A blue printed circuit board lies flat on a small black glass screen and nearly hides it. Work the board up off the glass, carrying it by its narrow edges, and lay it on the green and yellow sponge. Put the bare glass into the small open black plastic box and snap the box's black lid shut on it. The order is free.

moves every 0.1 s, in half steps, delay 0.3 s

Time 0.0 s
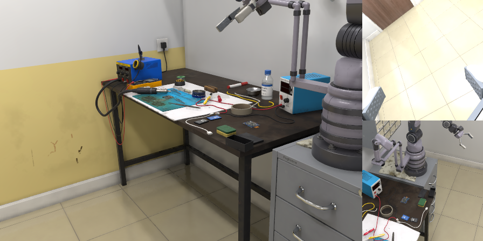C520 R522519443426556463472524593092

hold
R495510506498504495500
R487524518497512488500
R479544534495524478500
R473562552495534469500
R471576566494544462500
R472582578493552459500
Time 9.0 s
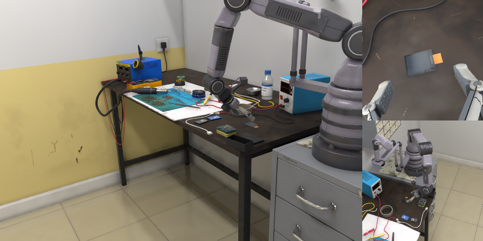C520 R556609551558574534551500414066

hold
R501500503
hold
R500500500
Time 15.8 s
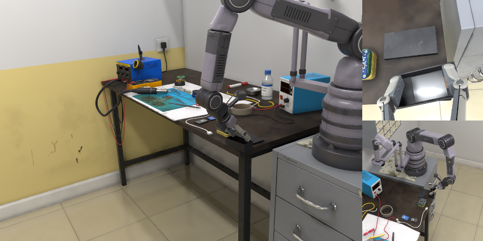C520 R541609506551575541563500422050

R547516551497514501540
R531520532500508500539
R515516516500504500500
hold
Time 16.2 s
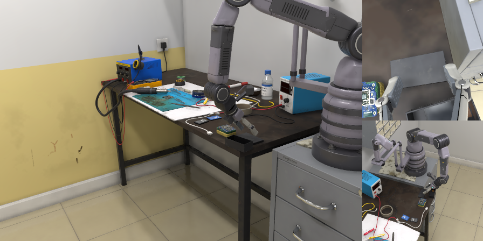C520 R550608516554577535555500416056

hold
R500500500
hold
hold
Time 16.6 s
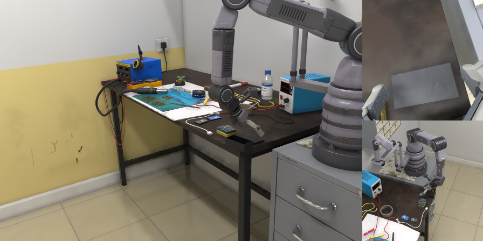C520 R553611519555577534553500415089

hold
R502516501500502500500
R503530504500504500500
R500524504
R497510507
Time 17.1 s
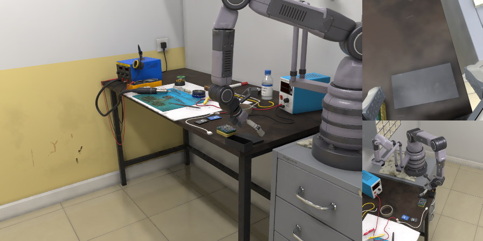C520 R553611519555577534553500415092

R497506505
R499508502
R500510500
R500508500
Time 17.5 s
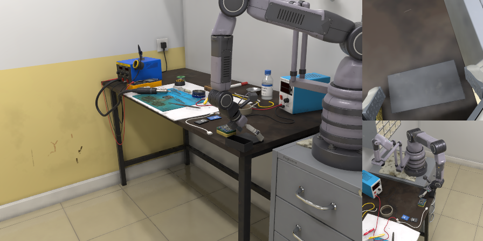C520 R553616520555577533551500414092

R500506500
hold
hold
hold
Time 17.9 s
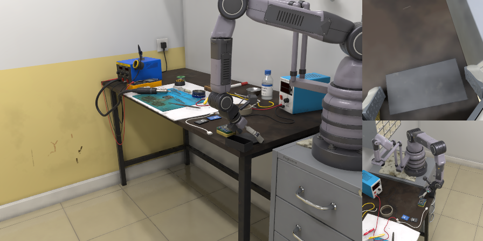C520 R553617520555577533551500414092

R500500500500500500460
R500500500500500500460
R500500500500500500460
R500500500500500500460
R500500500500500500490
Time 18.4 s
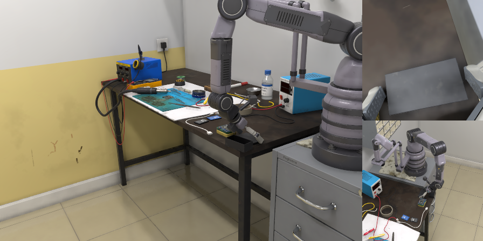C520 R553618520555577533551500414089

R500500500500500500490
R500492500500500500490
R500482500
R500472500
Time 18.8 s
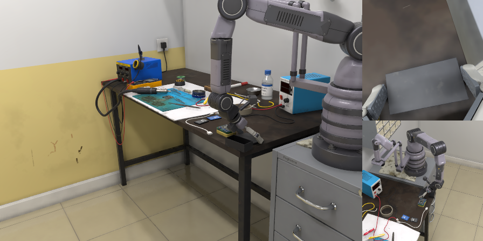C520 R553618520555577533551500414085

R500468500
R494470490500496500500
R480474477500486500500
R474482470500482500500
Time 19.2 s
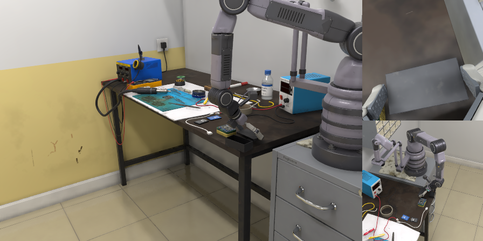C520 R553613520555577533551500414085

R475492473500482500500
R483500481500486500500
R492502489
hold
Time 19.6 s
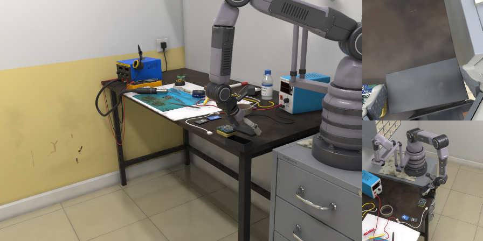C520 R549608516552577538559500420085

R500500500
hold
R492500494496500500500
R479498479489500504500
R472500471486500507500
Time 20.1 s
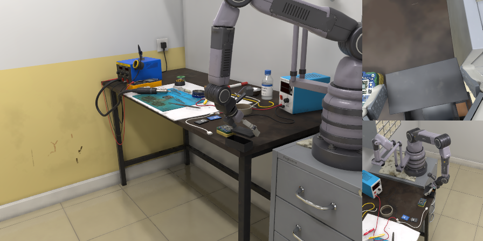C520 R547609514550577540563500422085

R474504470486500507500
R483506479489500504500
R492508489
R499508497
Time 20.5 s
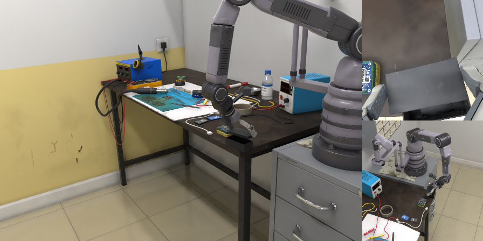C520 R543609510548580535563497423085

R500506500
R501504498
R502502496
R504502497503500504500
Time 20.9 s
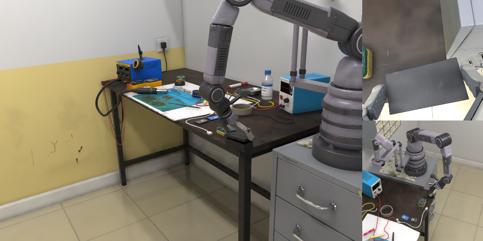C520 R541610507546583532563494423085

R503504499506500505500
R501504498506500505500
R497502496
R495500497504500500500
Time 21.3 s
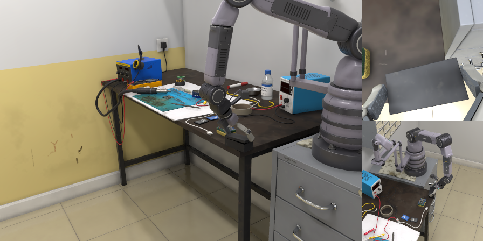C520 R541611507545583533563496423085

R496502498507500494500
R499504497510500489500
R500504500510500489500
R500502500506500492500
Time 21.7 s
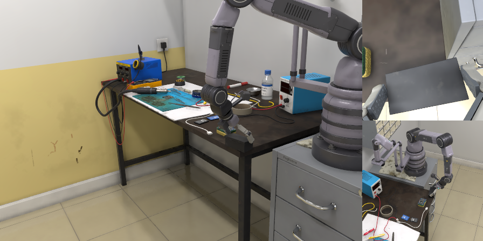C520 R541611506544583535563500423085

R500504500
hold
hold
R500502500500500500510
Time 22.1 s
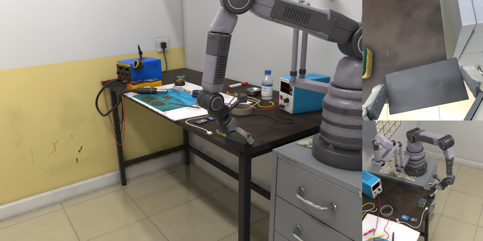C520 R541612506550577540563499423085

hold
hold
hold
R500494500
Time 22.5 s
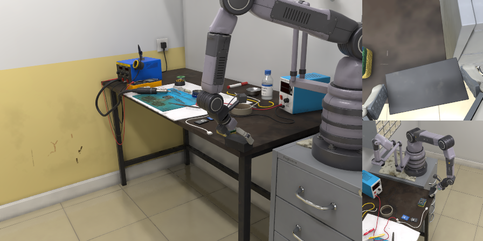C520 R541612506550577540563500423088

R500482500
R496472498
R490472493
R489480490500500500460
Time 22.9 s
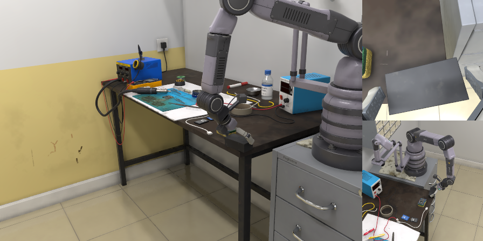C520 R541612506550577540563500423092

R494492495500500500460
R500500500500500500460
R502504501500500500460
R500506500500500500462
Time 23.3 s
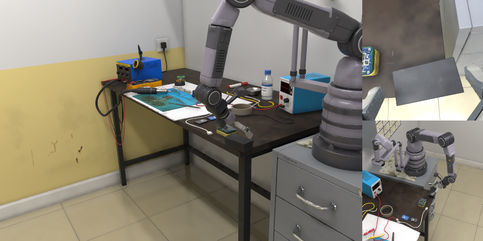C520 R539607505550577540563500423091

R500508500
R500510500
R500512500
R500514500
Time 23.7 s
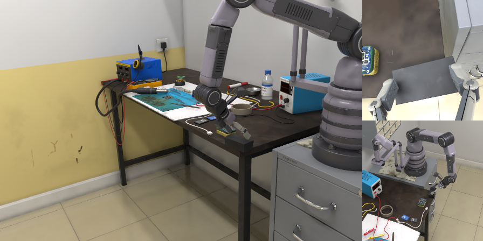C520 R539607505550577540563500423055

R500518500
R500518500
hold
hold
